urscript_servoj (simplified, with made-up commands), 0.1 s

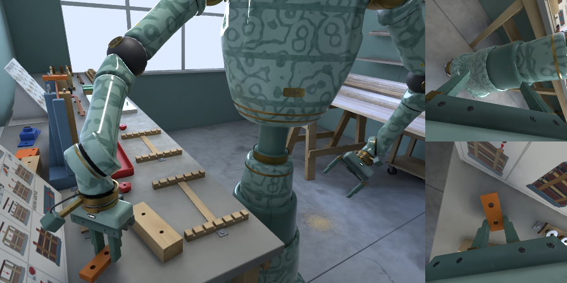R joints 39 41 -57 52 83 -74 49, 447 -423 837, 0 0 -100, -36 -93 0, 29. L joints 1 46 -111 57 -112 -62 38, -7 276 739, 30 -72 -62, -45 -68 58, 110. Torso joints 500. Base. Camera 847 -232 1258, -92 2 -39, 1 100 4
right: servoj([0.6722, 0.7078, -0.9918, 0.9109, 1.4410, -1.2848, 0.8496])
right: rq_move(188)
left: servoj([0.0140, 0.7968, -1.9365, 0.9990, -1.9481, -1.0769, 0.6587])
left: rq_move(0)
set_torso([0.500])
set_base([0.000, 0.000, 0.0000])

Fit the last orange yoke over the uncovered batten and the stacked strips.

right: servoj([0.6729, 0.7469, -0.9865, 0.9845, 1.4610, -1.3305, 0.8958])
right: rq_move(211)
left: servoj([0.0142, 0.7966, -1.9366, 0.9985, -1.9483, -1.0771, 0.6595])
set_base([0.000, 0.000, 0.0005])
